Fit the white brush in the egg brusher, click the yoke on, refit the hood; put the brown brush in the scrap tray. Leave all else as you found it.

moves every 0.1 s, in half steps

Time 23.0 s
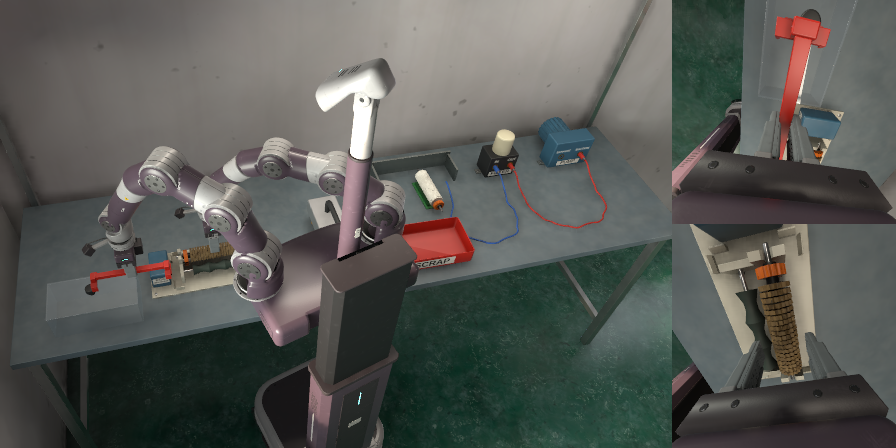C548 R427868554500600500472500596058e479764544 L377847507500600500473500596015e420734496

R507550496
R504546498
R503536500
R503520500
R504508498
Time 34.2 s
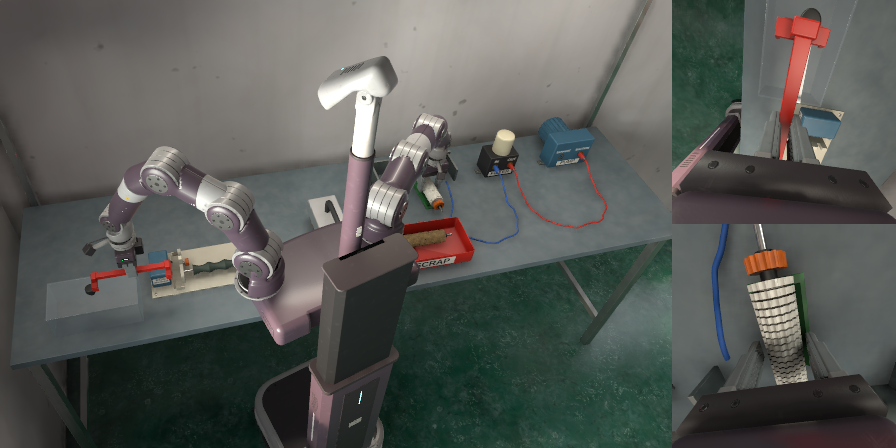C548 R609884647500600500405500469060e587780601 L378847507500600500473500596015e419734496

R500498497
R500490497
R501476499
R501454499
R500434497
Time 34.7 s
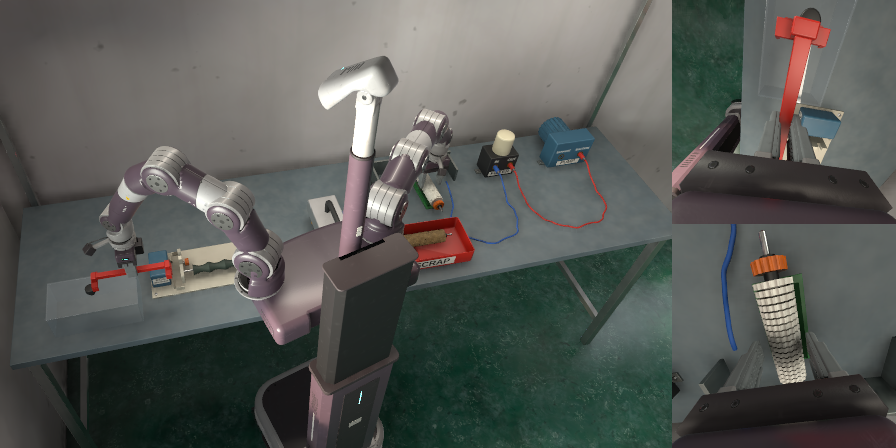C548 R610877647500600500405500469060e587776600 L378847507500600500473500596015e419734496

R500434497
R500452497
R499472499
hold
hold
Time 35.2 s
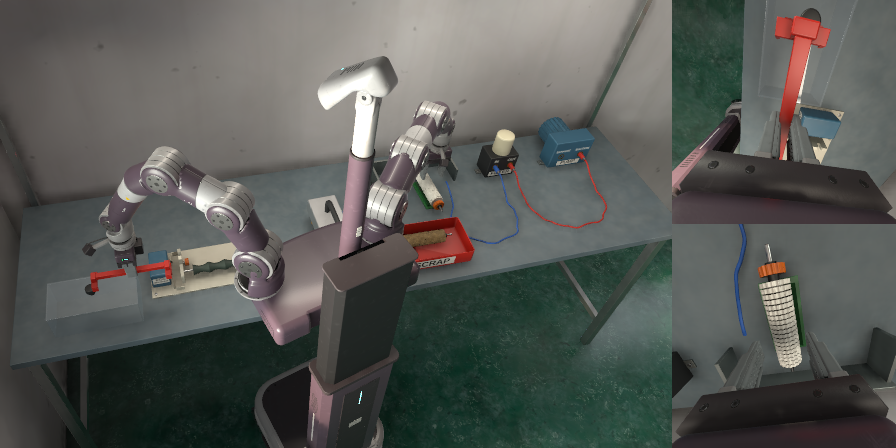C548 R609868647500600500405500469060e586767599 L378847507500600500473500596015e419734496

hold
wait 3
R500496497
hold
hold
hold
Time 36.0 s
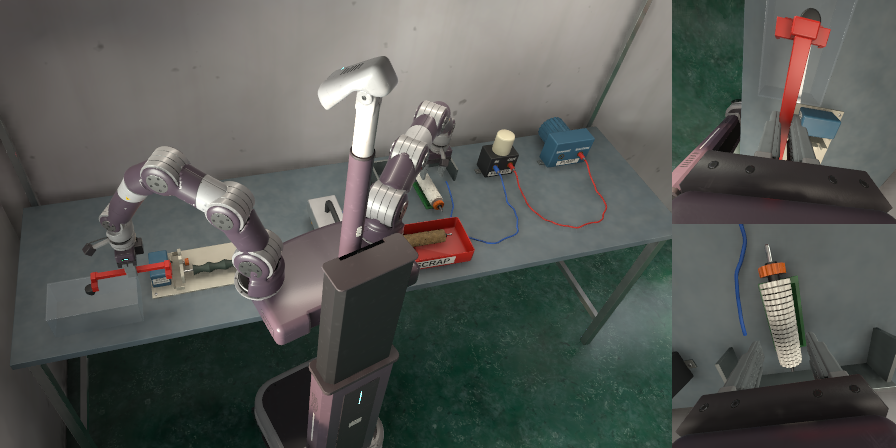C548 R609868647500600500405500469060e586767599 L378847507500600500473500596015e419734496

R500518497
R498538496
R498552496501498501500
R500556497
R500548497
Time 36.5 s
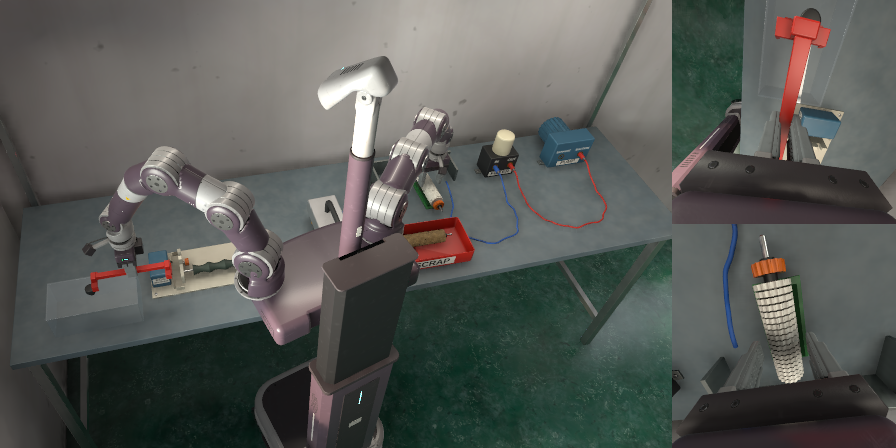C548 R609879647499600500405499469060e587775600 L378847507500600500473500596015e419734496

R500534497
R500518497
R500504497501500499500
R500498497
hold
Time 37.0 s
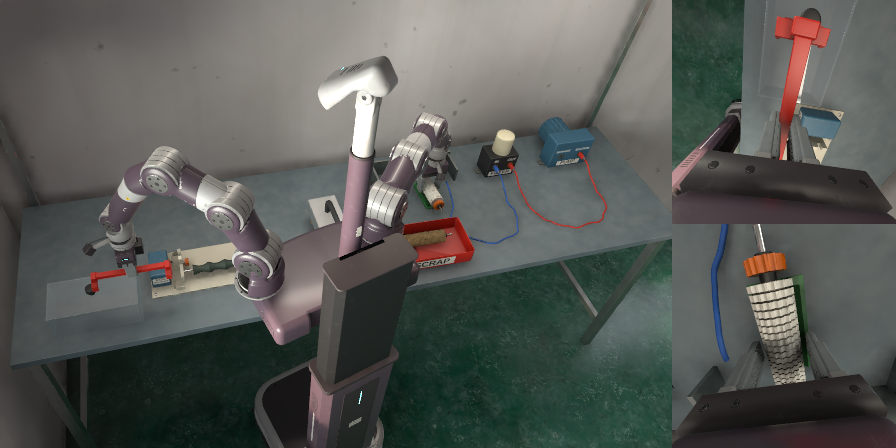C548 R609884646500600500405500469060e587779601 L378847507500600500473500596015e419734496

R501498499500500500460
R501498499500500500460
R500498497500500500460
R500498497500500500490
R499494499500500500490
R500476497500500500490
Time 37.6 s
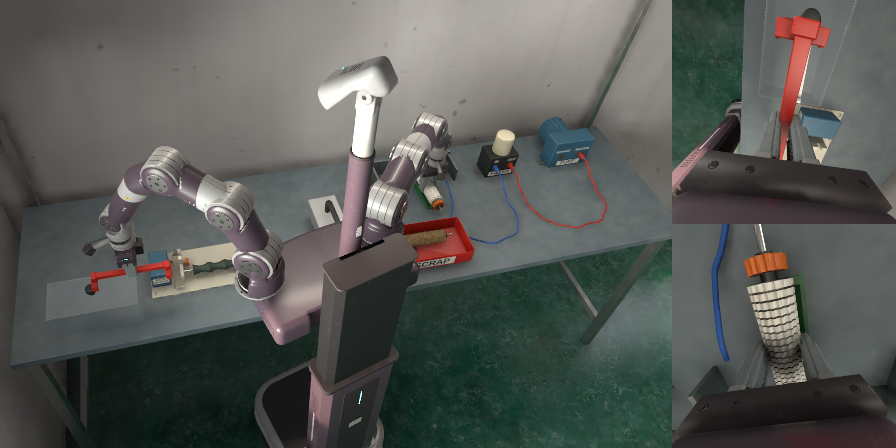C548 R609884646500600500405500469044e587779600 L378847507500600500473500596015e419734496

R500450497
R499414499
R494388497500502500500
R484378491500506500500
R470380483499508501500
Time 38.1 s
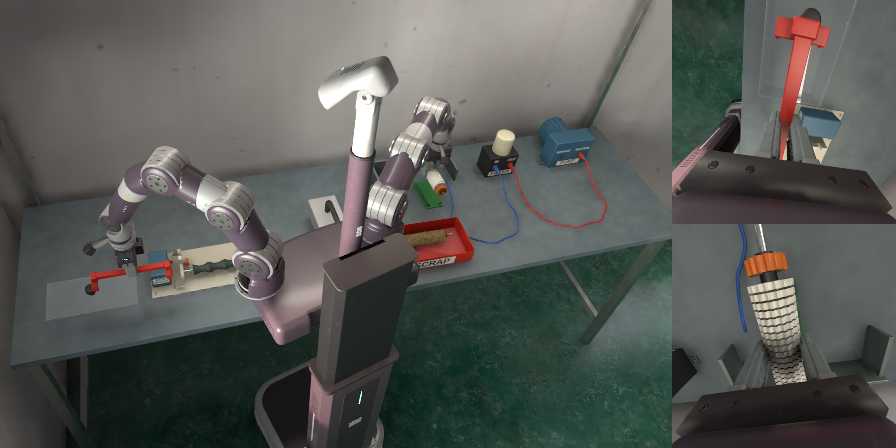C548 R608861646501600501404501471044e585760597 L378847507500600500473500596015e419734496

R449392472499512501500
R432406464499516501500
R415428456499520501500
R402448450499524501500
R393468444499526501500
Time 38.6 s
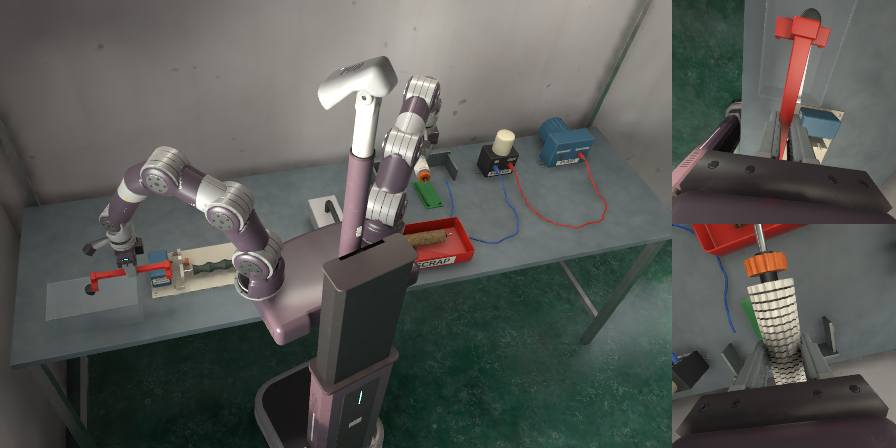C548 R589840636501600501401501486044e572737587 L378847507500600500473500596015e419734496

R392482443499528501500
R392492443499528501500
R392496443497528503500
R390498442499526504500
R389498443500526503500
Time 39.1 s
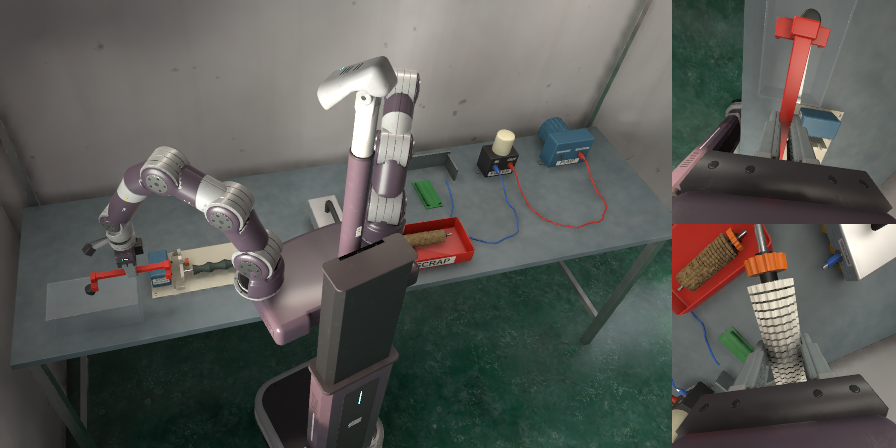C548 R560838621501600501401501512044e556726578 L377847507500600500473500596015e419734496

R389498443499528501500
R390498442499528501500
R392498443500528503500
R392498443499528504500
R390498442497526503500
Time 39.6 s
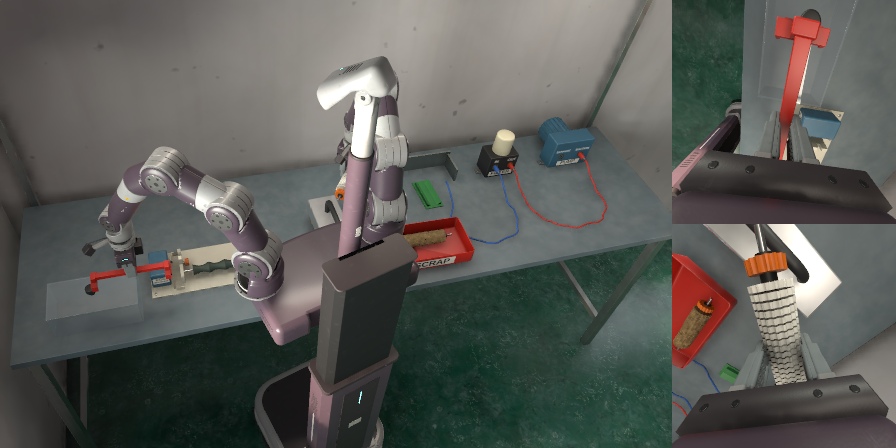C548 R530838606501600501407501537044e541722570 L377847507500600500473500596015e419734496

R390498442497526503500
R392498443500528503500
R390498444500528503500
R389498443499528504500
R390500442499528504500
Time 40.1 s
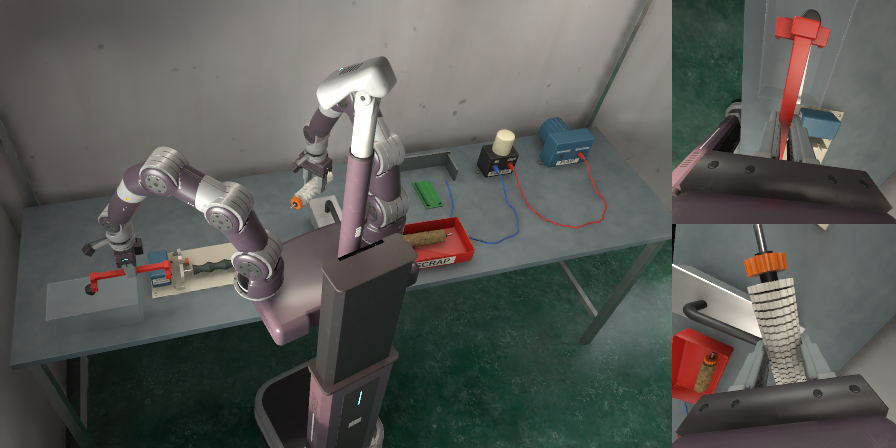C548 R501838591501600501420500559044e525723562 L377847507500600500473500596015e419734496

R392500443497528503500
R392498443497526503500
R392498443500526503500
R392498443500528503500
R392498443499528501500
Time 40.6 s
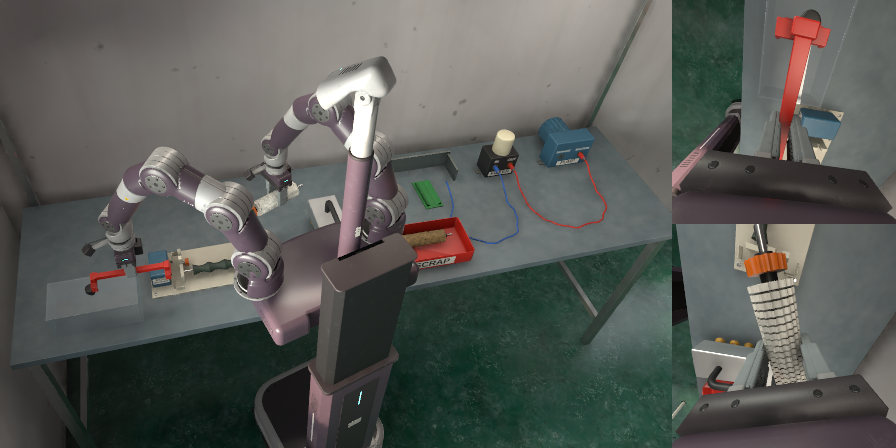C548 R472838577501600501437500578044e510727554 L377847507500600500473500596015e420734496

R393500442497528503500
R393502442499528504500
R393506444500526503500
R395520446500526503500
R402540447500526503500
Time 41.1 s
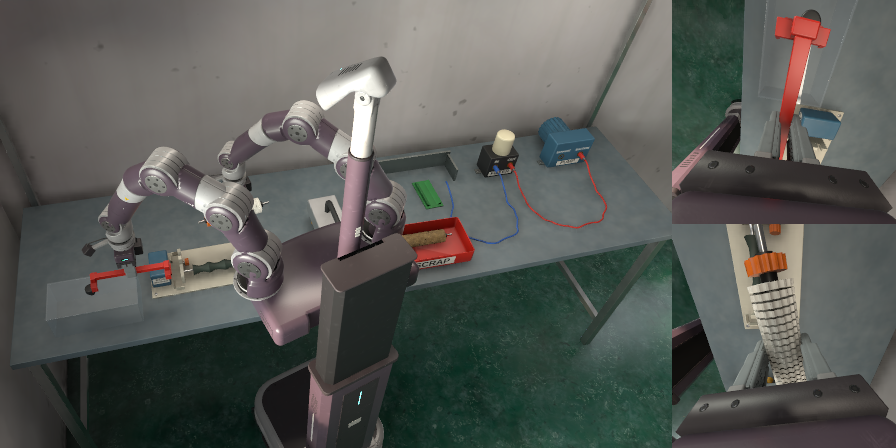C548 R443840562501600501459500591044e493738547 L377847507500600500473500596015e420734496

R416564455500522503500
R434586463500516503500
R455600475500512503500
R475600485500508503500
R491578492
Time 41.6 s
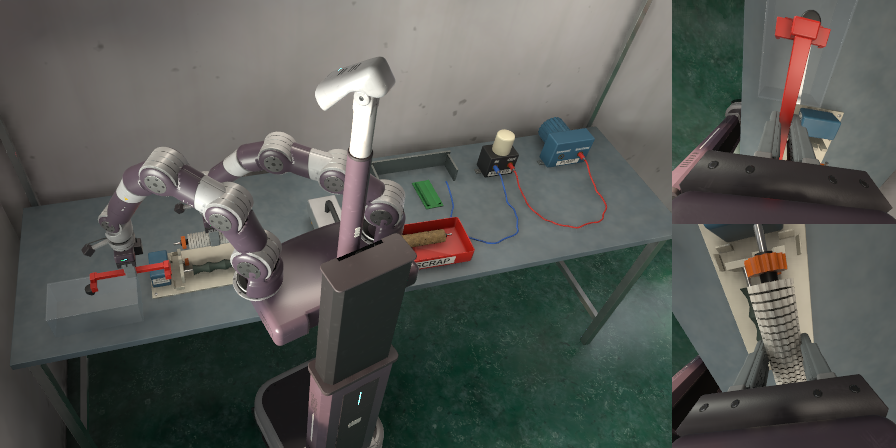C548 R427863553501600501472500596044e479761544 L377847507500600500473500596015e420734496

R498550496
R501524499
hold
hold
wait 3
R504498501
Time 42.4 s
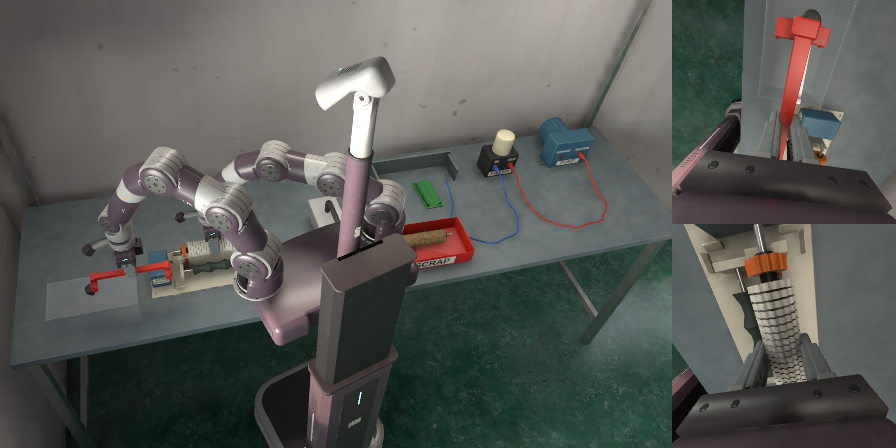C548 R426870553500600501472499596044e477767544 L377847507500600500473500596015e420734496

hold
hold
R504496498
hold
R501498499
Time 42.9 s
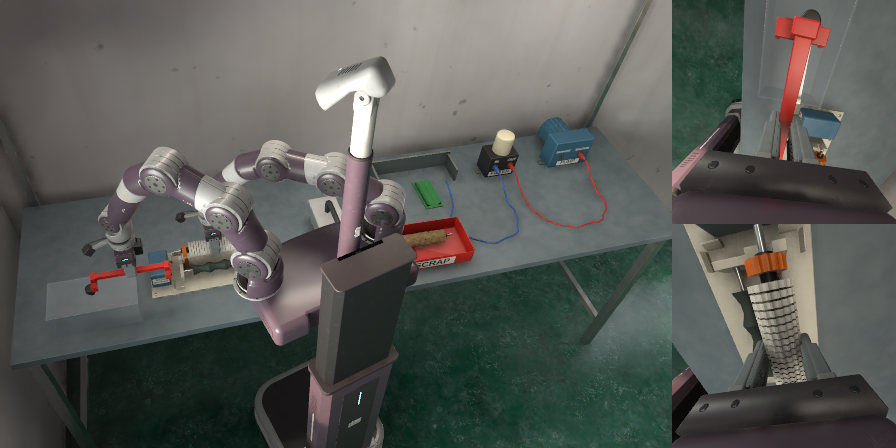C548 R427870553500600501472499596044e477766544 L377847507500600500473500596015e420734496

R496508499
R491518497499500501500
R493524499
R499526499
R500524497
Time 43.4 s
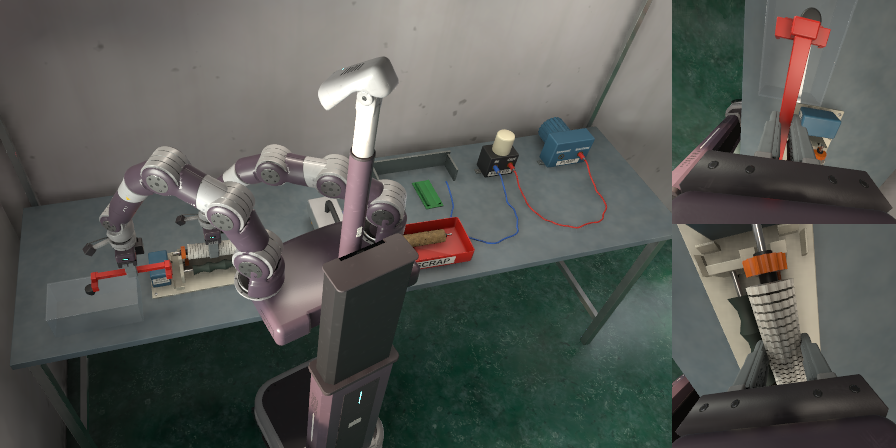C548 R425875553498600500472500596045e476771545 L378847507500600500473500596015e420734496

R498522496
hold
hold
R503512497
R507504498
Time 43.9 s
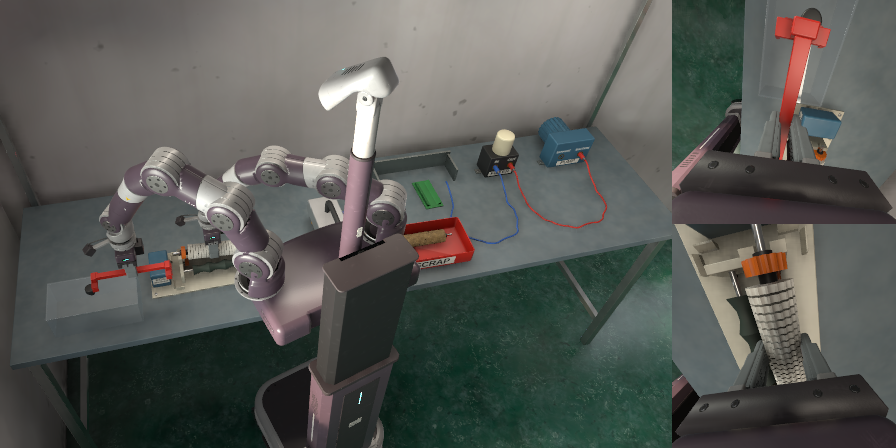C548 R425875553499600500472499596045e476772545 L378847507500600500473500596015e419734496

R510500501
R513498501
R511502500
R508508500
R508514500
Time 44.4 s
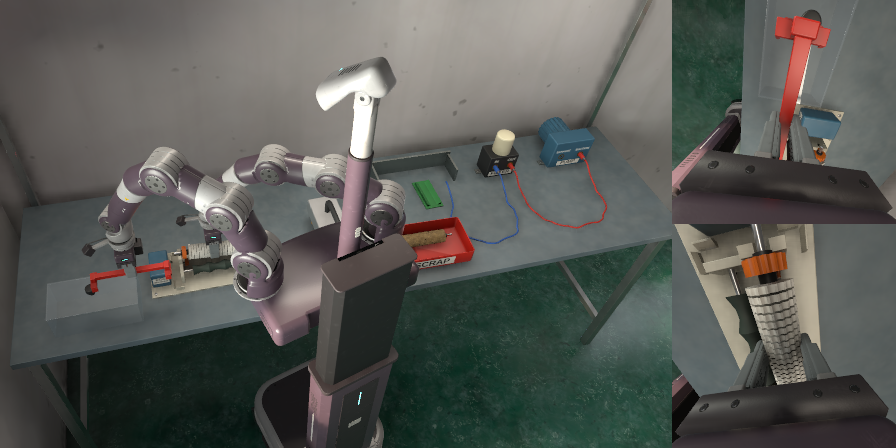C548 R426875553499600500473500596044e476770545 L377847507500600500473500596015e420734496

R508518500
R508520500
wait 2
R508512500500500494500
R508504500501500493500
R508494500503500491500
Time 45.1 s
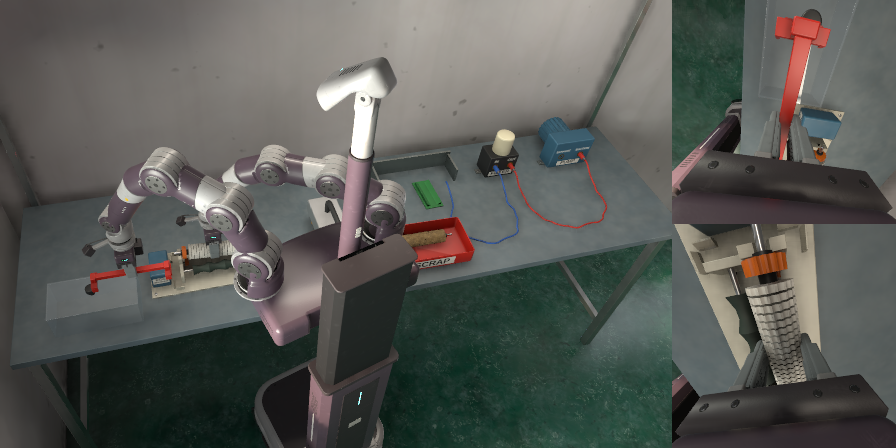C548 R426875554499600500472500596045e476771545 L377847507500600500473500596015e420734496

R508484500502500489500
R504478498503500491500
R504478498501500496500
R503484500
hold
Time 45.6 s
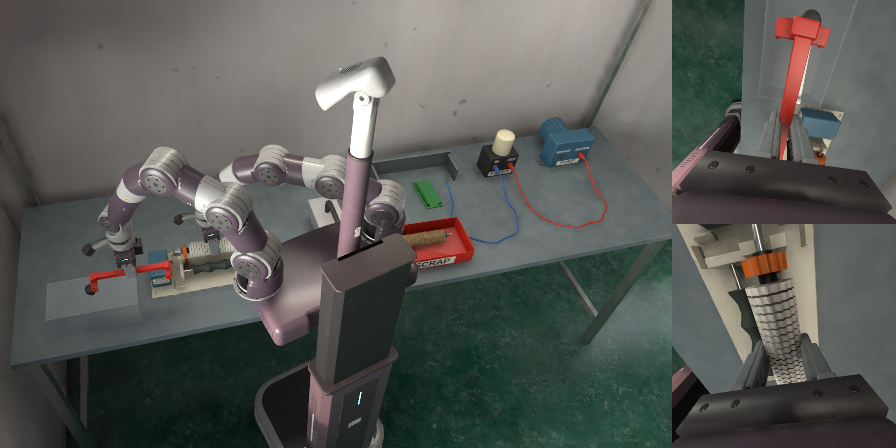C548 R427871554506600502472500596044e476770544 L377847507500600500473500596015e420734496

hold
hold
hold
R504502498
R504506498501500499500
R501510499
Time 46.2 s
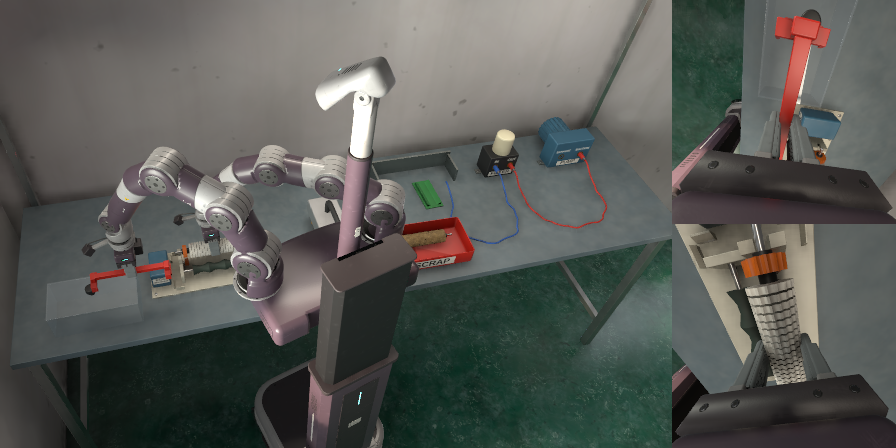C548 R427872554507600502472500596044e476771544 L377847507500600500473500596015e420734496

R501510499
R503510500
R503508500
R503508500
R504508498
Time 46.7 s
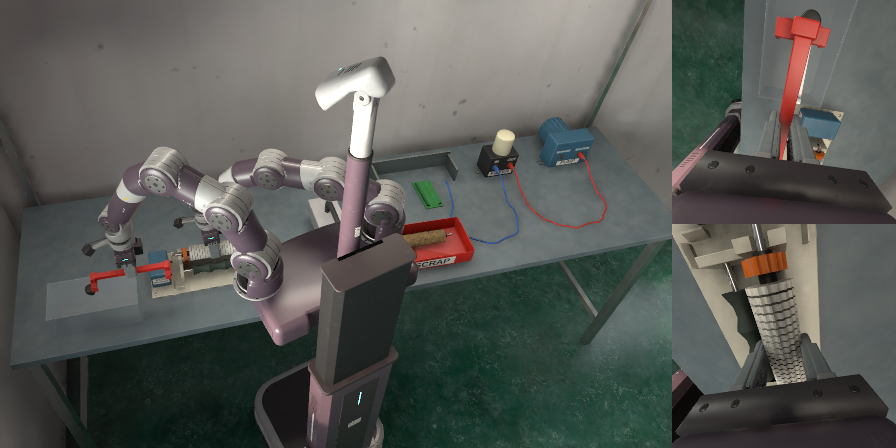C548 R426875554507600502472500596044e475774544 L377847507500600500473500596015e420734496

R504508498
R504508498
R503508500
R501504499
hold
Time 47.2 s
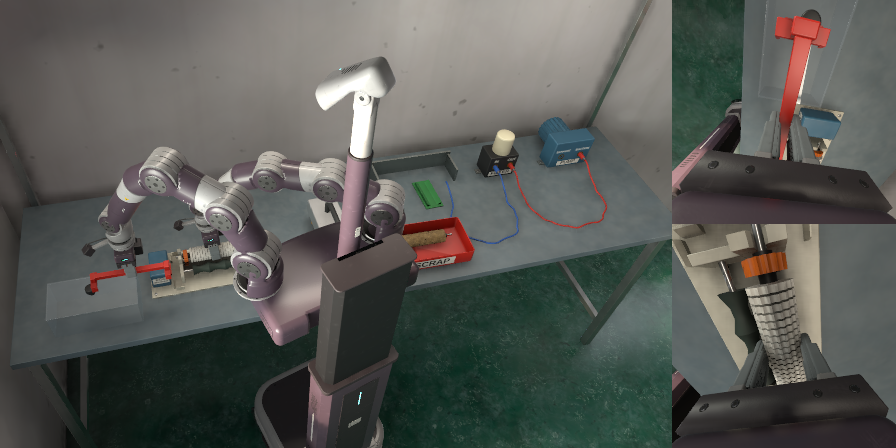C548 R427877554508600503472500596045e475776544 L377847507500600500473500596015e420734496

R503496500
hold
hold
R501498499500500500500
hold
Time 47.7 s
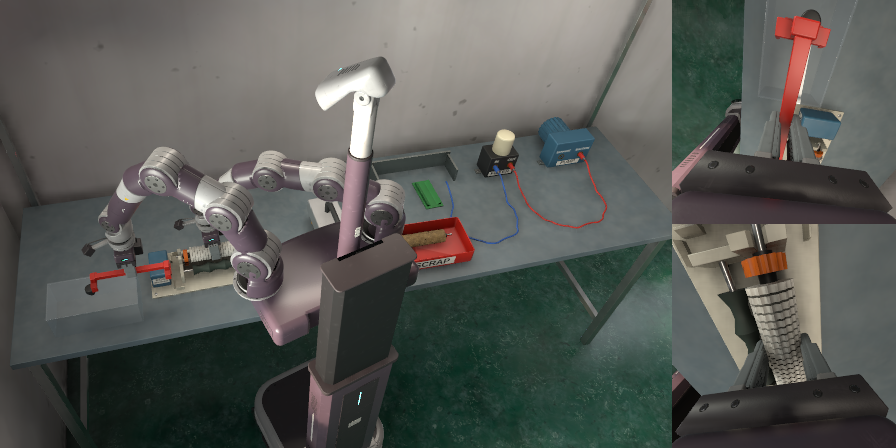C548 R427877554508600502472500596044e475776544 L377847507500600500473500596015e420734496

hold
R501498499500500503510
hold
hold
hold
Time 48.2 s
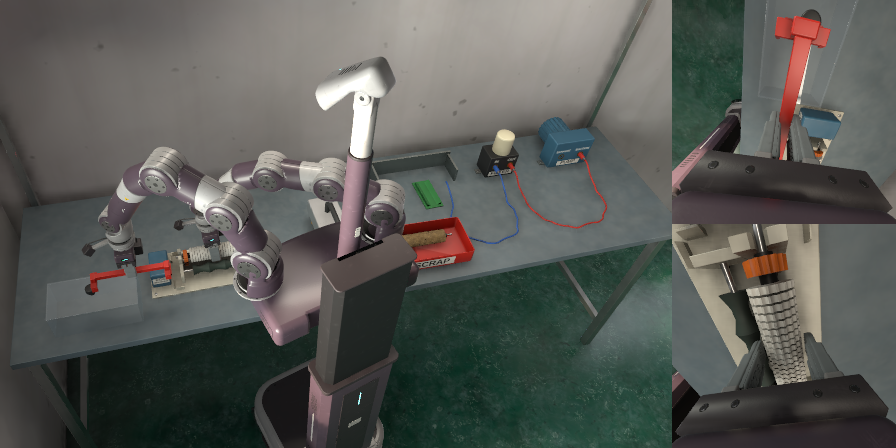C548 R426877554507600502472500596054e475775544 L377847507500600500473500596015e420734496

R503488500499500501500
R503470500
R506446500499500504500
R506418500497500509500
R521408503497500509500 L512496505
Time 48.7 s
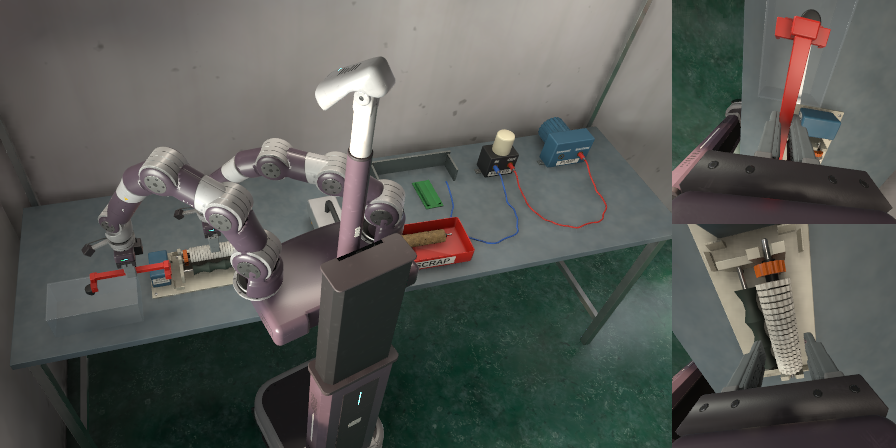C548 R427864554502600501472500596054e478765544 L377847507500600500473500596015e420734496

R546416510497500506500 L525498520
R568438515499500504500 L542500540
R588466520 L563500559
R601486523 L575502570
R606496525499500499500 L579502574
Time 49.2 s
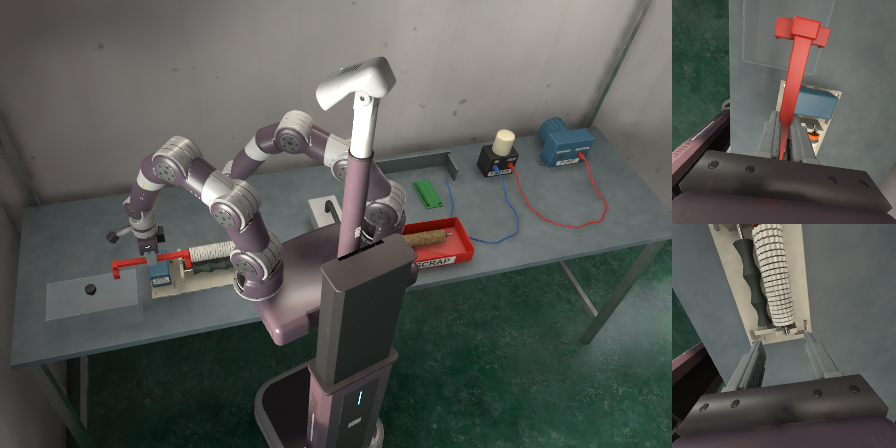C548 R448853559498600500472500596054e490744547 L391848521499600499473501596015e426732503

R605500522 L579502574
R605500522 L578502572
R605500522 L580502572
R607500523 L579502574
R604500523 L578510572
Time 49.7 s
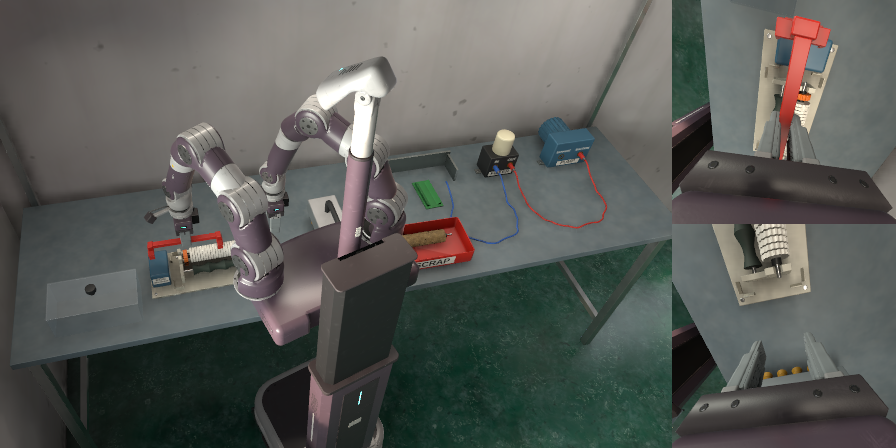C548 R475853565498600499472500596054e503734552 L412849541499600499473501596015e437731515

R600500522 L576522571503500497500
R584500518 L566542561
R560500512 L548564545
R534500507 L529566527
R514500502 L513552512
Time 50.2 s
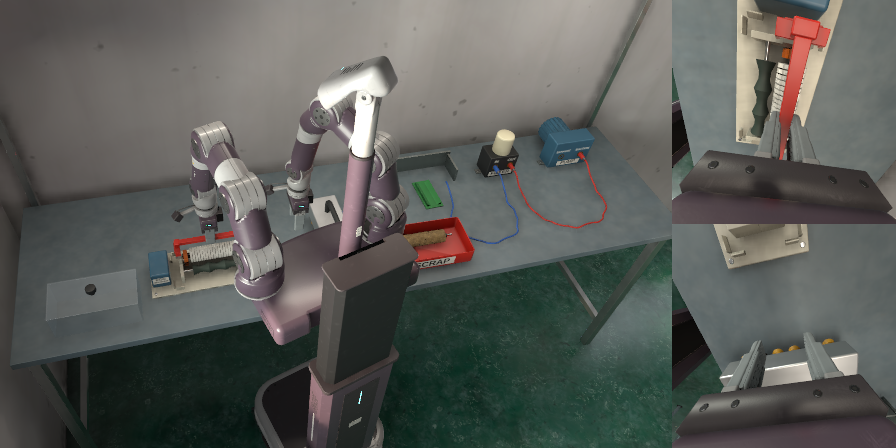C548 R491853569498600499472500596054e512731557 L425863553500600499473501596015e440740529

L504530501
L503512497
hold
hold
hold
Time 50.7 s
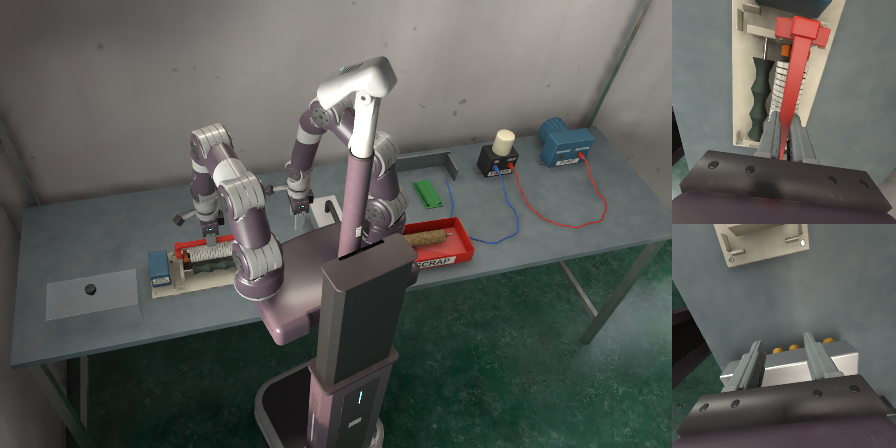C548 R491854569499600499472500596054e512731557 L425866553500600500473500596015e440743531

L500510500
L500520500
L501524499
L501522499
L501518499
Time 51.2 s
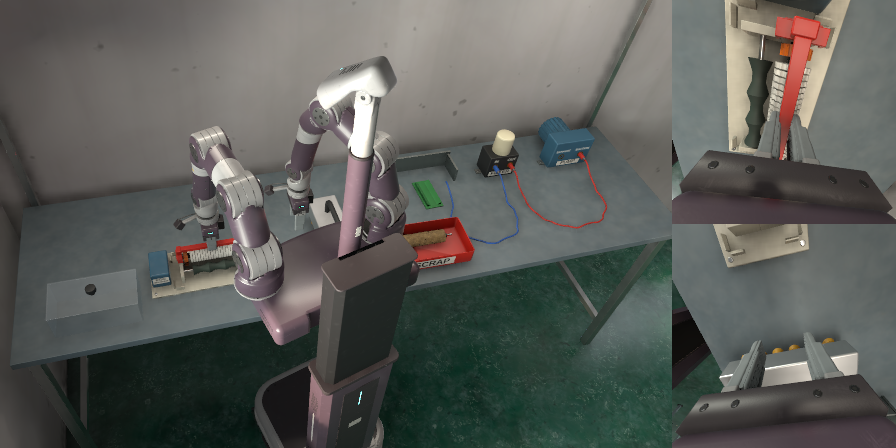C548 R491854569499600499472500596054e512731557 L425871553500600500473500596015e438748533

L501514499
L501520499
L501524499
L501526499
hold
hold
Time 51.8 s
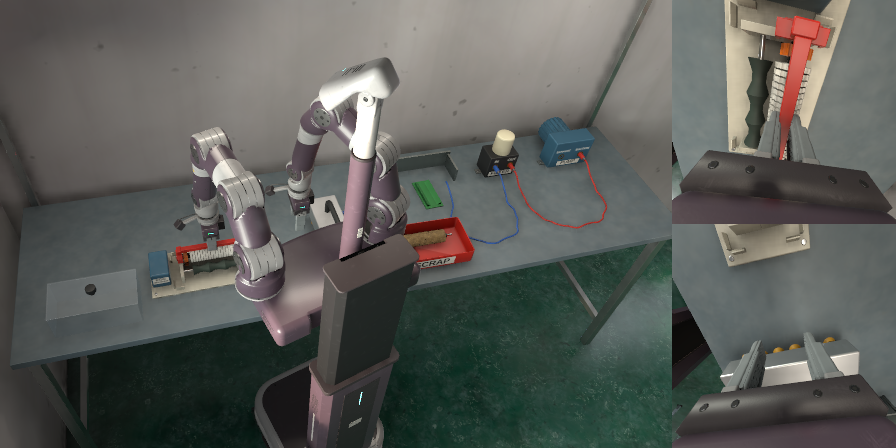C548 R492854569499600500472500596054e511731557 L425871553500600500473500596015e438748533

L501516499
L501508499
L501502499
L501496499
L501494499
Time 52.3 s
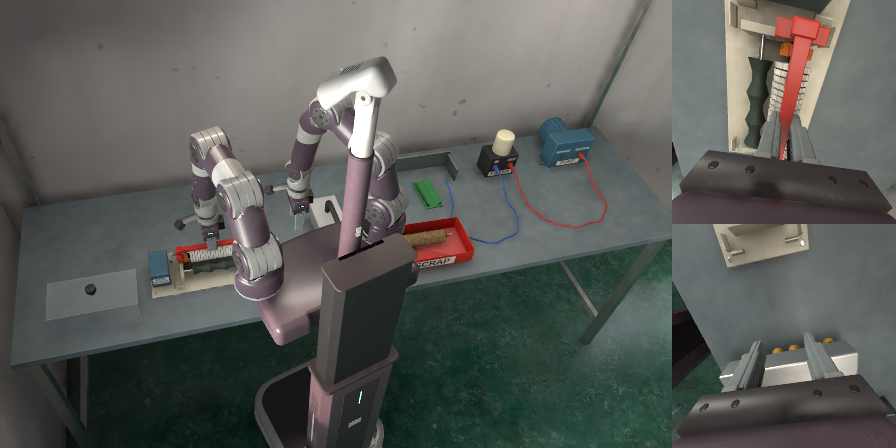C548 R491854569499600499472500596054e512731557 L425871553500600500473500596015e438748533

hold
hold
L503498497
hold
hold
hold
L501498499
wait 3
L501498499500500500535
hold
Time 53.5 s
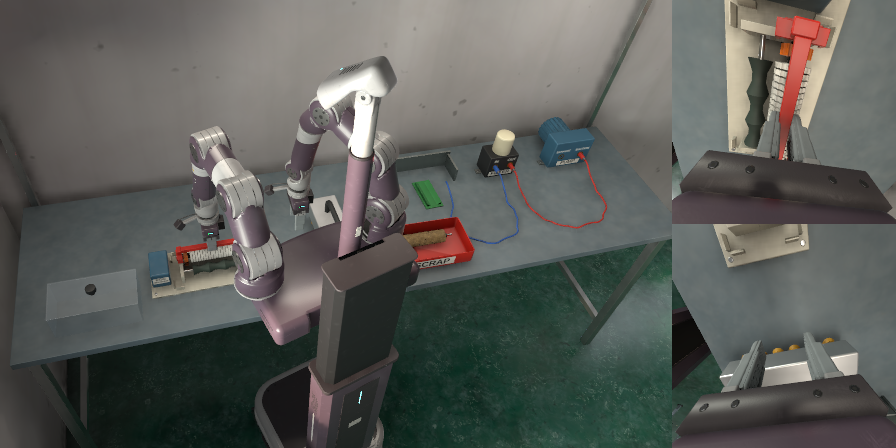C548 R491854569499600499472500596054e512731557 L425871553500600500473500596030e438748533

hold
hold
L501494499
L501476499
L500454497
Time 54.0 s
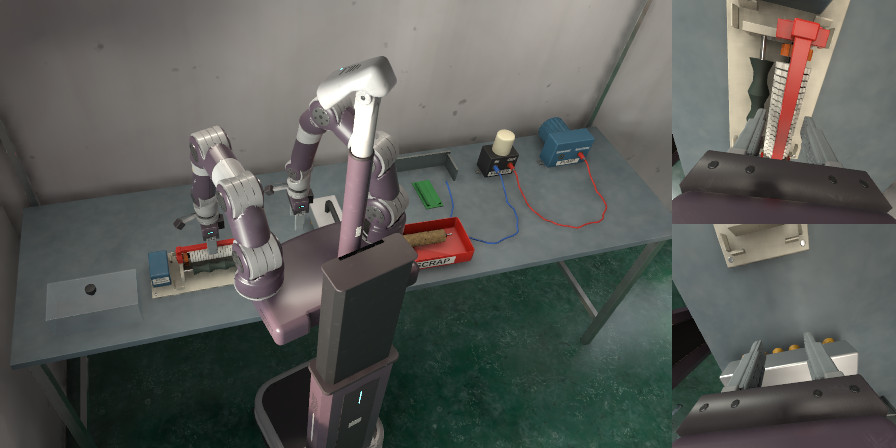C548 R491854569499600499472500596054e512731557 L425869553500600500473500596050e439746532

L491430492
L480418484
L456432468
L436456454
L422478446499500501500
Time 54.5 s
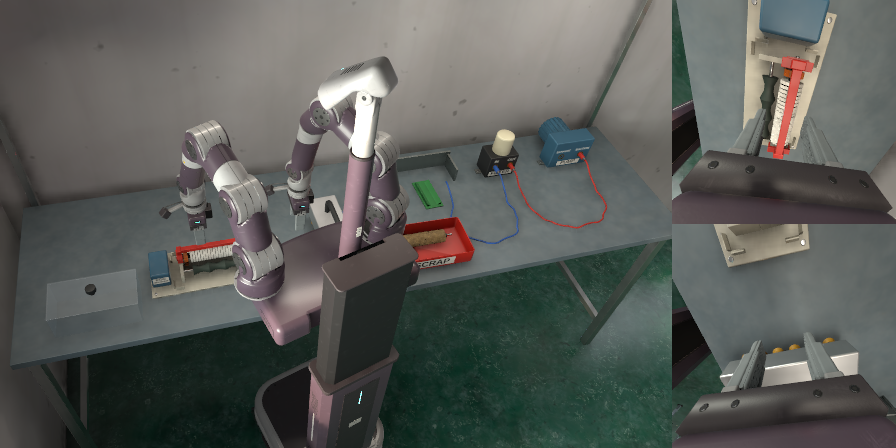C548 R492854569499600499472500596054e512731557 L416853547500600500473500596050e438734521

L414492442
L413498441
L414500439
L414498439
L414498439
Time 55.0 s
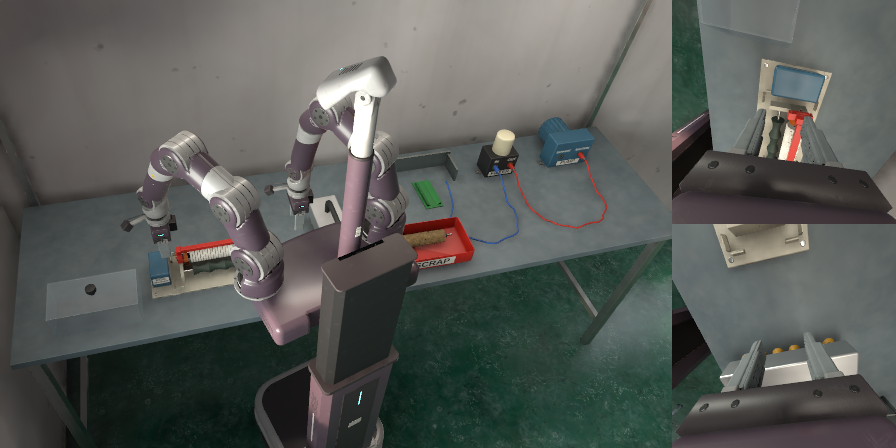C548 R491854569499600499472500596054e512731557 L393852532501600501473500596050e426736511

L414498439
L413498441
L413498441
L414498439
L414500439
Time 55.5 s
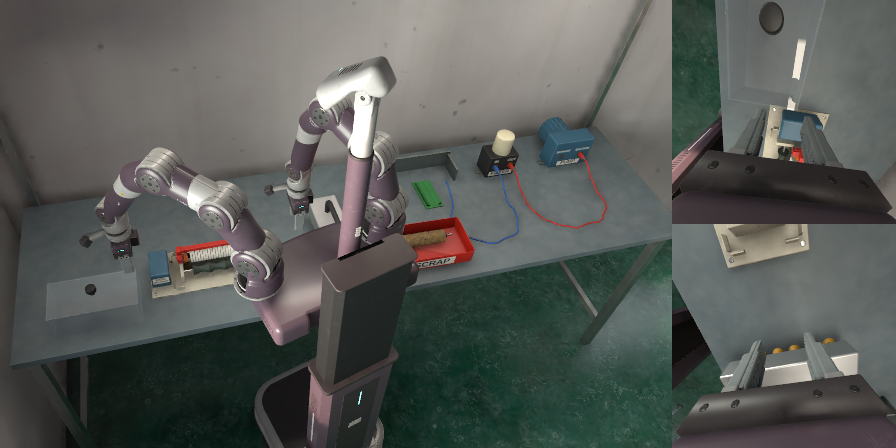C548 R491854569499600499472500596054e512731557 L369852516501600501473500596050e414742501

L416498441
L417498442
L425498446
L445498460
L467498474
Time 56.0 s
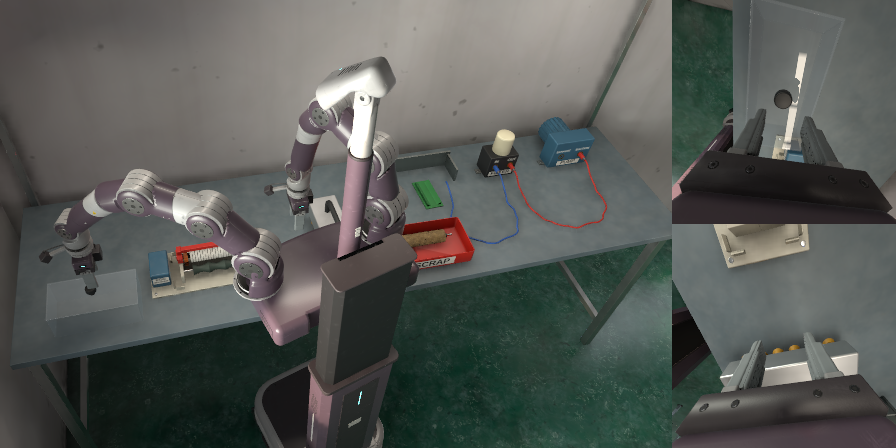C548 R491854569499600499472500596054e512731557 L349852503501600501473500596050e403751494

L487498488
hold
L501498499
hold
L501502499
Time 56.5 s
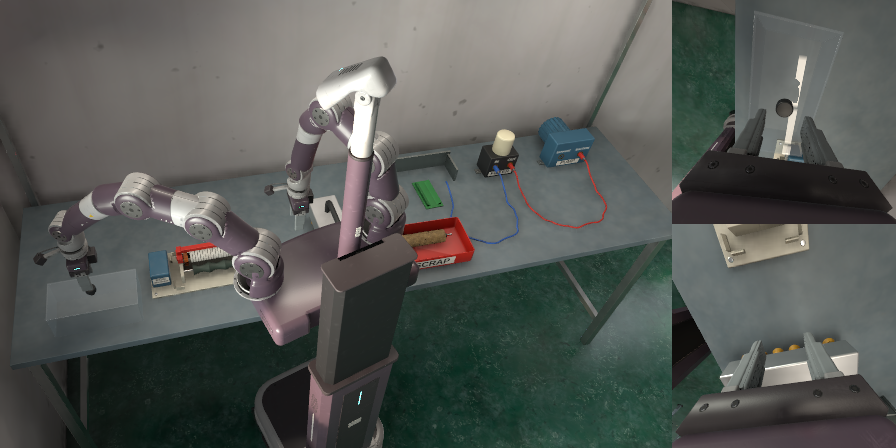C548 R491854569499600499472500596054e512731557 L347852501500600500473500596050e402752493

L503516500
L504532501
L501544501
L503550500499502501500
L503542500
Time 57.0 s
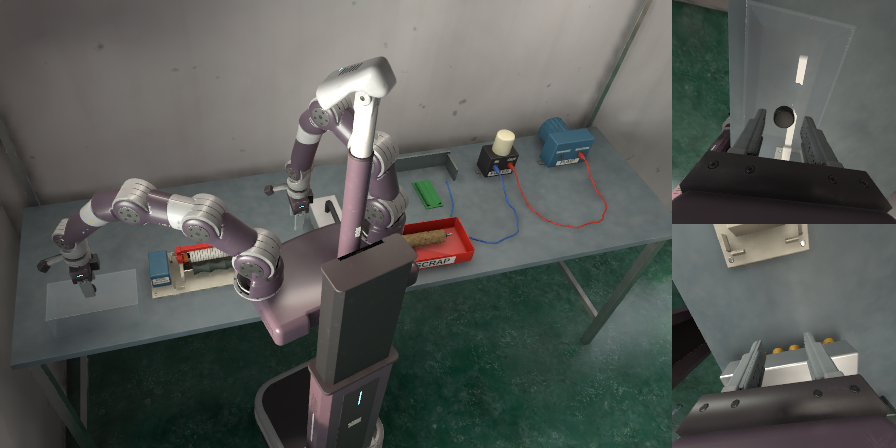C548 R491854569499600499472500596054e512731557 L347862501500600500473500596050e400758494

L503528500
L504514498
L504502498
hold
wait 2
L501498499500500500460
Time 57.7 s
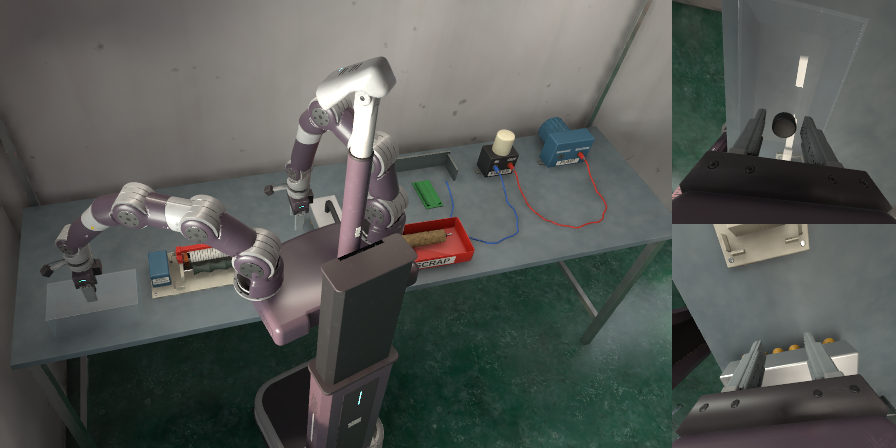C548 R491854569499600499472500596054e512731557 L347866502500600500473500596050e399761494

L501498499500500500460
L503498500500500500460
L503498500500500500471
hold
L503484500
L504464498
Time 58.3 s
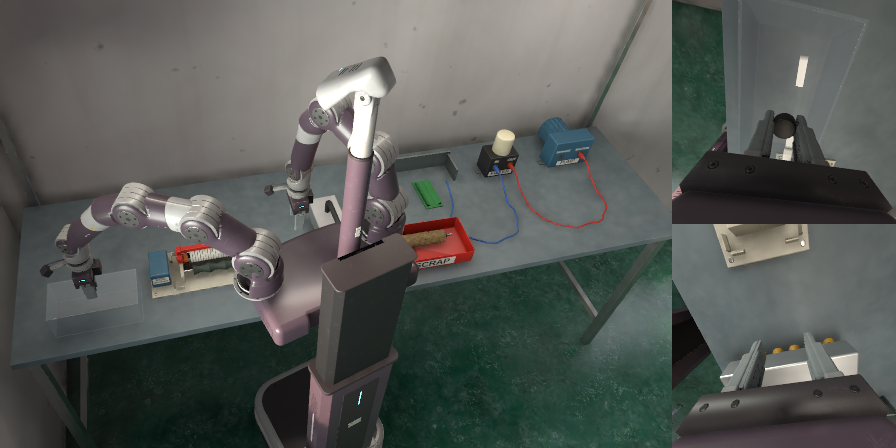C548 R491854569499600499472500596054e512731557 L347865501500600500473500596029e399761494

L503432500
L503402500
L511390502
L520392508
L540412521
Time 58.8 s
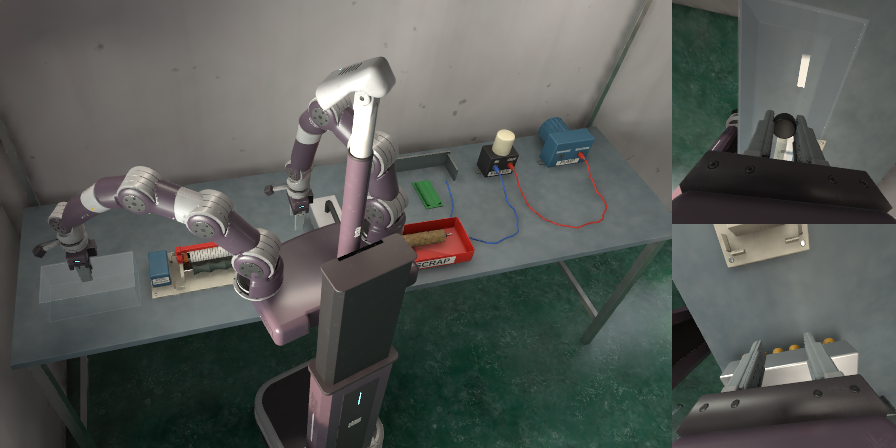C548 R491854569499600499472500596054e512731557 L349842502500600500473500596029e406745493

L565438539
L584466548
L594484552501500499500
L597492555
L597496555
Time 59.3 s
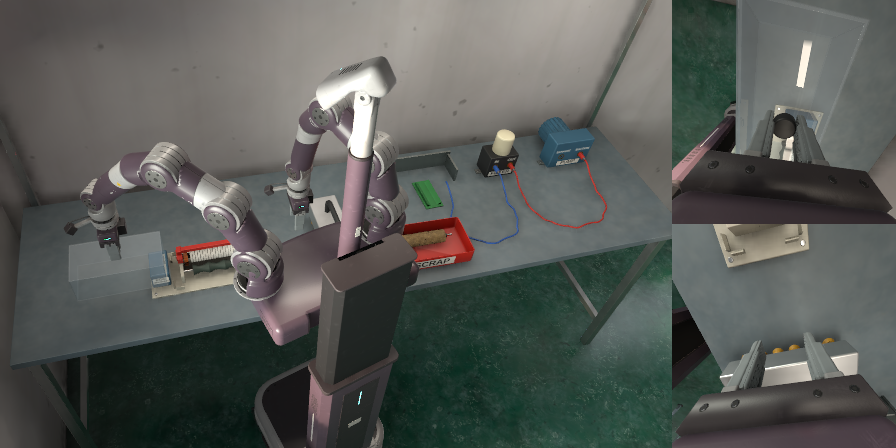C548 R491854569499600499472500596054e512731557 L369834515499600500473500596029e421732498

L598496553
L598496553
L598496556
L598496556
L597496555
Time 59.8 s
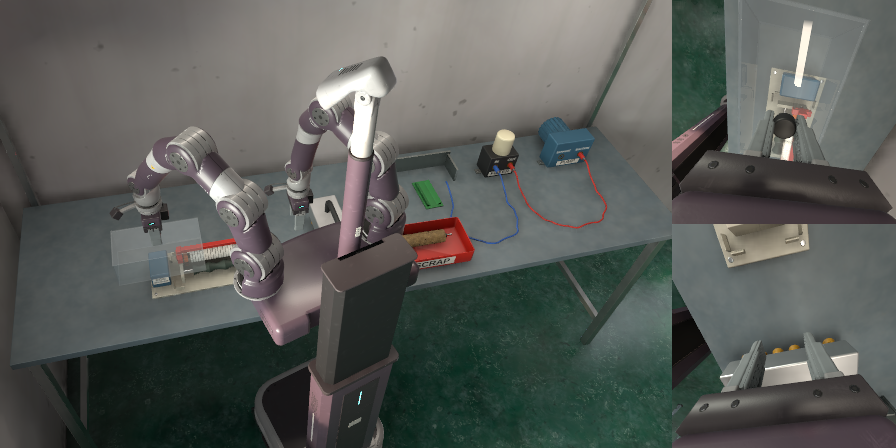C548 R491854569499600499472500596054e512731557 L395834530499600499473500596029e436725505

L598496553
L597496555501500499500
L597498555
L588514549
L574536541
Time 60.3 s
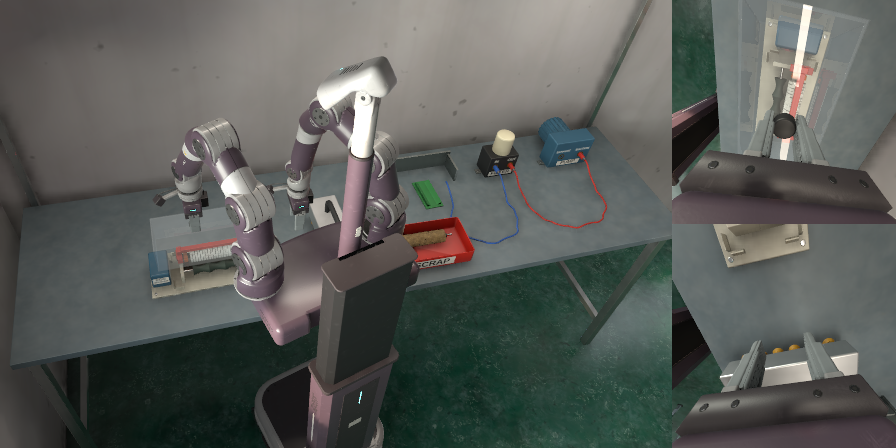C548 R491854569499600499472500596054e512731557 L419836544499600499473500596029e447723511

L551562528
L526582513
L510578504
L503556500
L503528497
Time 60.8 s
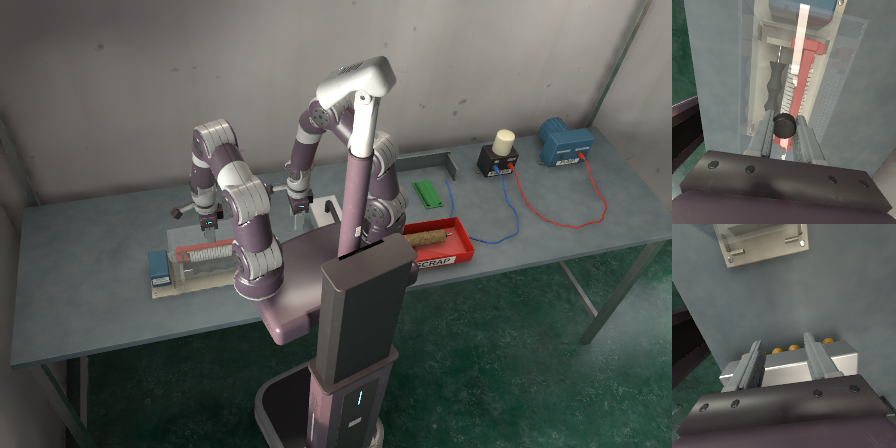C548 R491854569499600499472500596054e512731557 L426854548500600500473500596029e444734523

L503508497
hold
hold
L503498500
L503508500
